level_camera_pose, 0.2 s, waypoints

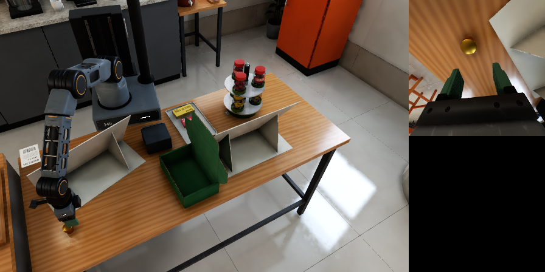R -479 975 522, 1 100 2, -28 -1 96, 60. Base. Camera 1864, 0 73 69, 100 0 0
R380744381501600502472499596060 B500500500

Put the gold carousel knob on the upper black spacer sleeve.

R372749376499600501469499595060
